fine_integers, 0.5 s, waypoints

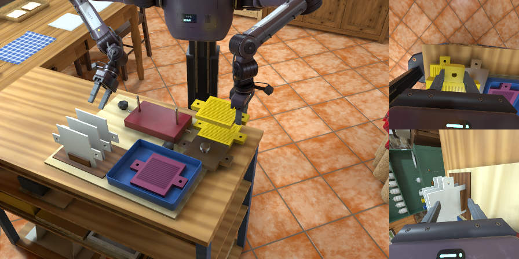R 457 -366 143, 77 -29 -57, -53 20 -82, 66. L 515 200 164, 0 0 -100, 94 -35 -1, 44. Base. Camera 1584 165 1052, -74 -10 -67, -11 99 -2
45659,-36569,14267,-13580,19702,-10348,6641,51473,19980,16377,-25755,-17893,17,4371,0,0,0

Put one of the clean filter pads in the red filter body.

46889,-41214,11746,-11439,16468,-13348,6641,51472,19955,16488,-25786,-17915,92,3271,-3,-7,-2
